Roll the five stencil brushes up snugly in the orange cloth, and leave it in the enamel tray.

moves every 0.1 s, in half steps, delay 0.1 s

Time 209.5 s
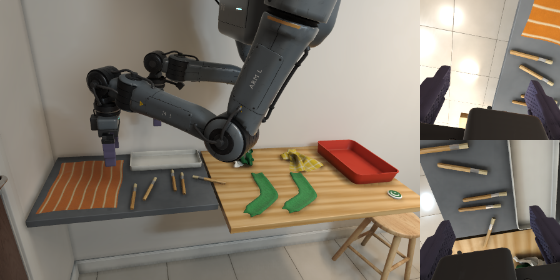C527 R455612495500600500478500598094e545564501 L435612425500600500478500598094e514569382

hold
B500500498
B501500492
B501500483
B501500475
B502500467
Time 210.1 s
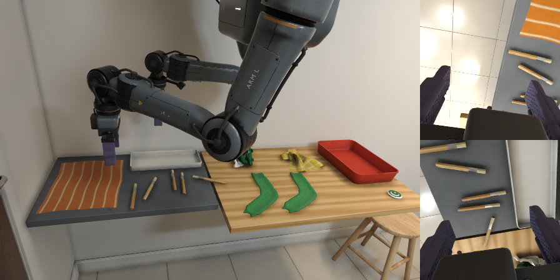C527 R456612497500600500480500598094e546564500 L435612427500600500480500598094e513569383

B503500460
B503500453
B504500446
B504500440
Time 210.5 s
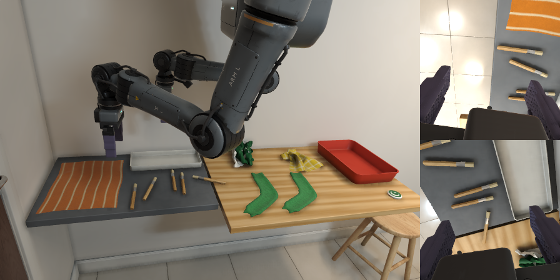C527 R463612505500600500492500600094e553564498 L433612438500600500492500600094e505569385

B504500435
B504500430
B505500426
B505500423
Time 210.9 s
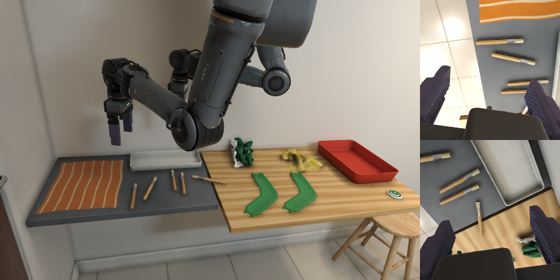C527 R479612519500600500515500599094e566564490 L435612460500600500515500599094e491569393

B505500421
B505500420
B506500419
B506500418
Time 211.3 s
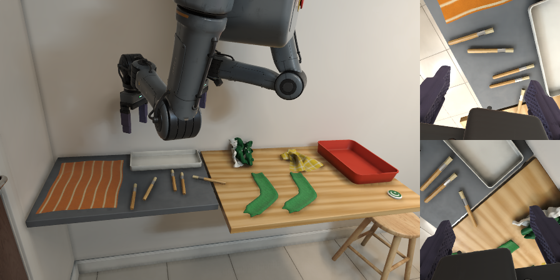C527 R496612528500600500535500594094e574564483 L440612480500600500535500594094e482569401

B505500419
B505500422
B505500425
B505500428
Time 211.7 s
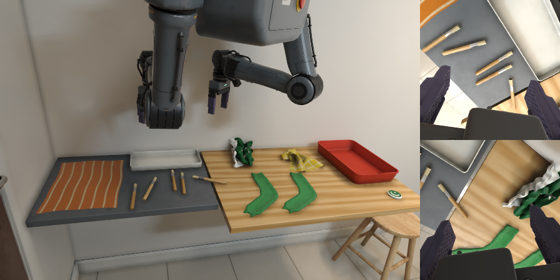C527 R517612534500600500557500582094e582564471 L452612501500600500557500582094e473569414

B504500432
B504500437
B504500443
B504500449
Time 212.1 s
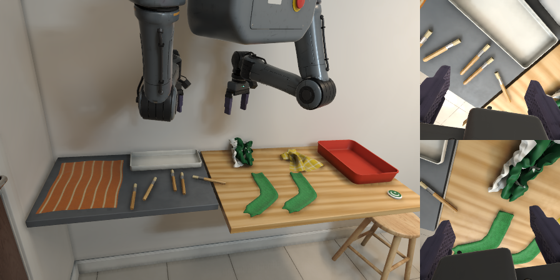C527 R538612534500600500575500567094e587564457 L467612518500600500575500566094e468569430

B503500456
B502500463
B502500471
B501500478
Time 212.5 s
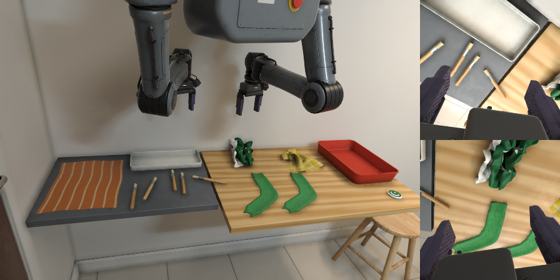C527 R549612533500600500582500557094e588564452 L476612525500600500582500557094e466569436

B501500487
B500500495
hold
hold
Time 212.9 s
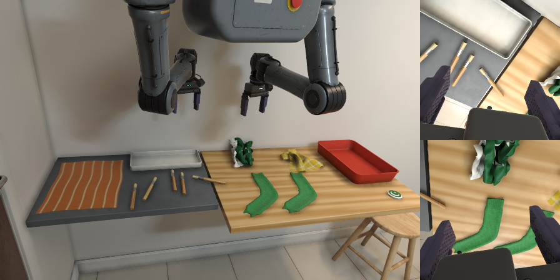C527 R553612532500600500584500554094e588564449 L480612527500600500585500553094e466569438

hold
hold
R500504500 L500504500
R500514500e500514500 L500514500e500514500
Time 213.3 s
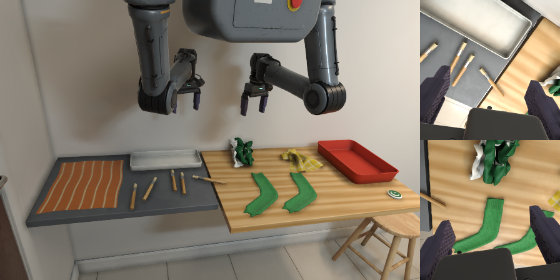C527 R553612532500600500584500554094e588564449 L480612527500600500584500554094e466569438

R500528500e500530500 L500528500e500530500
R500540500e500540500 L501540498e500540500
R500548500e499540498 L500548500e501542498
R500548500e499540498 L500550500e501542498
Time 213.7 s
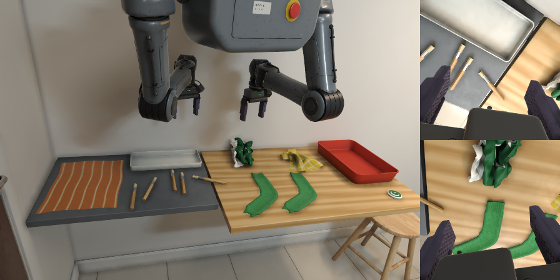C527 R553621532500600500584500554094e588572449 L480621527500600500584500554094e466576438

R500546500e498540499 L500546500e500540500
R500542500e500540500 L500540500e500540500
R500538500e500540500 L500538500e500540500
R500536500e500540500 L500538500e500540500
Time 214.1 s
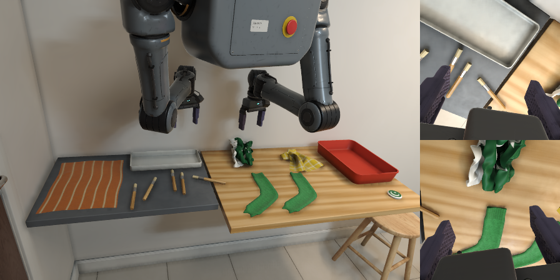C527 R553629532500600500584500554094e588578449 L480629527500600500584500554094e466583438

R500538500e500540500 L500538500e500540500
R500538500e500540500 L500538500e500540500
R500540500e500540500 L500540500e500540500
R500538500e502540501 L500536500e500540500
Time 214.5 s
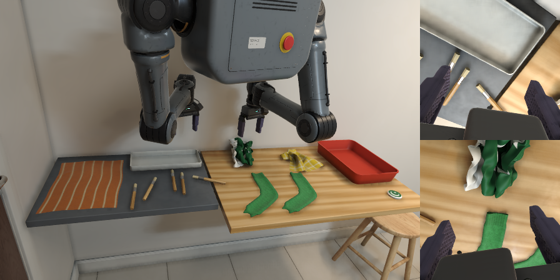C527 R553638532500600500584500554094e588587449 L480638527500600500584500554094e466592438

R500526500e505540504 L500526500e498540501
R500512500
R500502500
hold
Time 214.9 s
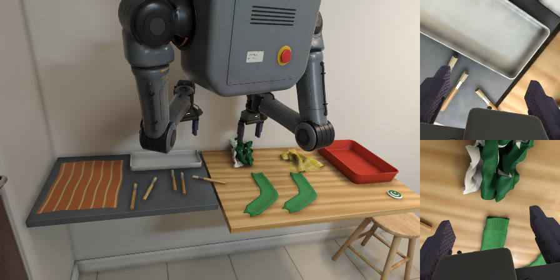C527 R553642532500600500584500554094e588595450 L480642527500600500584500554094e466600438

hold
hold
L520514483500488500471
L540526464500474500500
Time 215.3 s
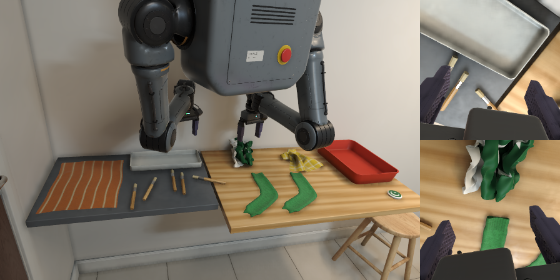C527 R553642532500600500584500554094e588595449 L481643526500600500582500557094e466599437

L553532449500468500500
L556534446500464500500
L558536447500462500500
L561536445500462500500
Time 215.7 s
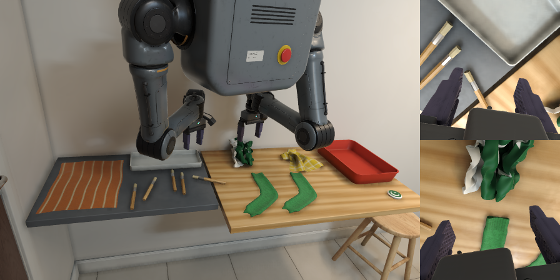C527 R553642532500600500584500554094e588595449 L493651514500600500564500577065e466601429

L561536445500462500500
L559536445500462500500
L558536447500464500500
L558534447501464498500
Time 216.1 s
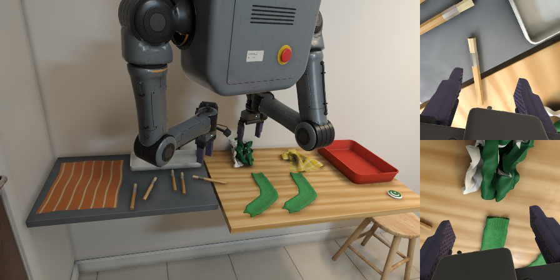C527 R553642532500600500584500554094e588595449 L507659502499600500540500592065e467602424

L553532451501466498500
L544526457500472500500
L526514477500484500500
hold
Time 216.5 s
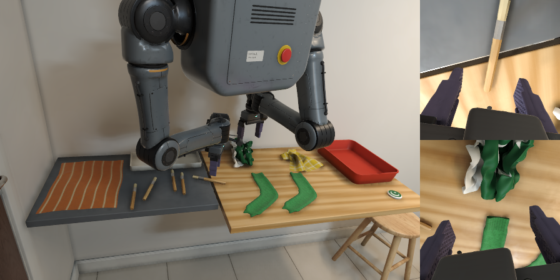C527 R553642532500600500584500554094e588595449 L516664494500600500521500598065e469602421

hold
hold
L485518508500502500469
L468538517
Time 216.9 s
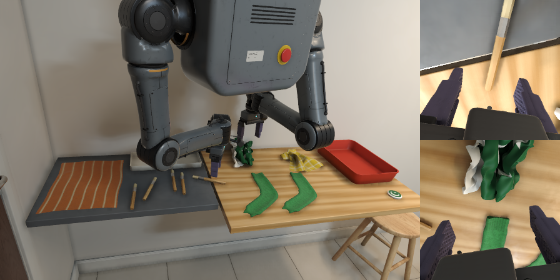C527 R553642532500600500584500554094e588595449 L516665494500600500521500598065e469602420

L461552519500504500500
L466556517
L478550510500502500500
L493536504500502500500
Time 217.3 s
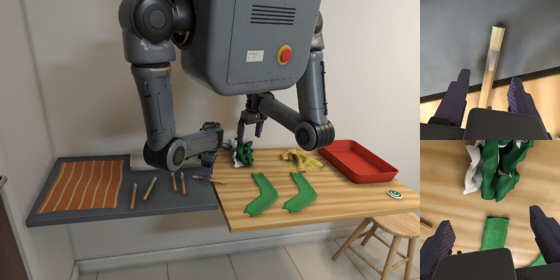C527 R553642532500600500584500554094e588595449 L508677498500600500523500597034e475602418

L498520501
L500506500
hold
hold
L501508498
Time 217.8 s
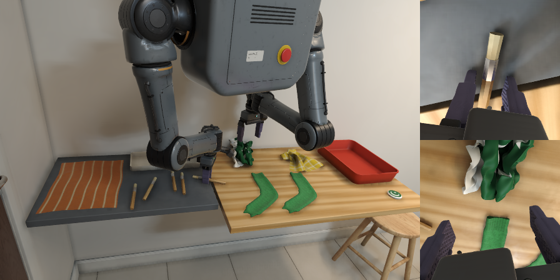C527 R553642532500600500584500554094e588595449 L508679498500600500523500597034e476602418

L501510498
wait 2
L501506498500500500475
L501504498
L501502498
hold
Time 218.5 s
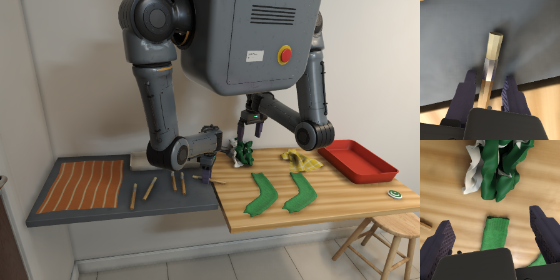C527 R553642532500600500584500554094e588595449 L508679498500600500523500597029e476602418

hold
hold
hold
L498474499500500500495
L492446500500498500500
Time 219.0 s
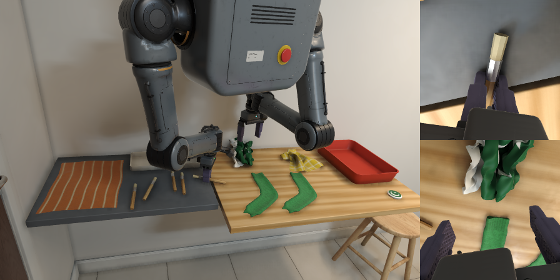C527 R553642532500600500584500554094e588595449 L508679498500600500523500597013e476602418

L463440503500494500500
L431454506500492500500
L408474507498490499500
L400492507498490499500
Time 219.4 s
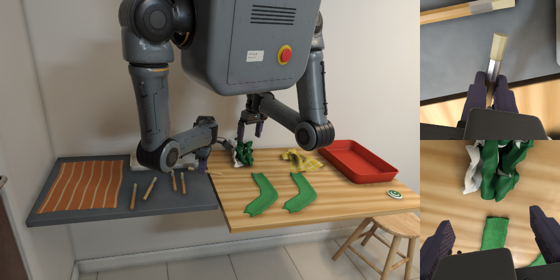C527 R553642532500600500584500554094e588595449 L500668499500600501520499598013e469603417

L399500509500490500500
L397502508499492502500
L395500510501492502500
L395500510501490502500
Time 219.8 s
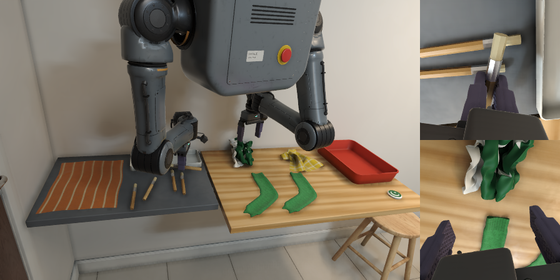C527 R553642532500600500584500554094e588595449 L474667501500600500512500599013e466603413

L397502508500490500500
L396500510500490500500
L398500511500490500500
L396500510499492502500
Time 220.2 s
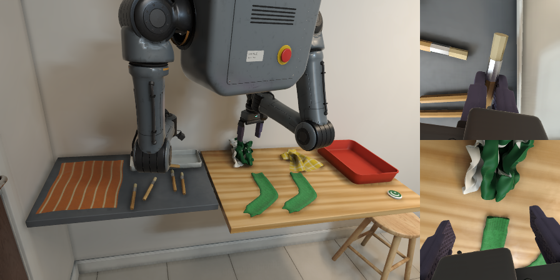C527 R553642532500600500584500554094e588595449 L454667502501600500505500600013e466603415

L397500508499492502500
L395498508500490500500
L396500510500490500500
L396500510499490502500
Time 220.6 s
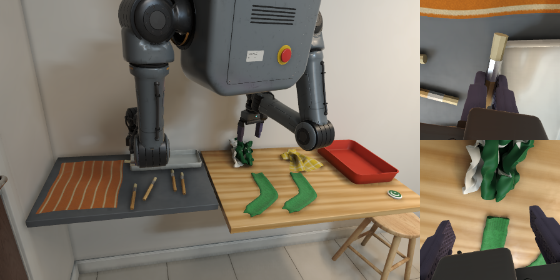C527 R553642532500600500584500554094e588595449 L429667504501600500497500600013e463602424

L396498510501490502500
L395498508502492501500
L397500508500492500500
L396500510499490502500
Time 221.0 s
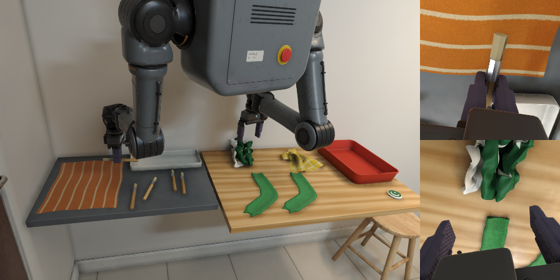C527 R553642532500600500584500554094e588595449 L406667506501600500490500600013e455599435

L396500510499490502500
L399502509500490500500
L412520507500492500500
L432540504499492502500
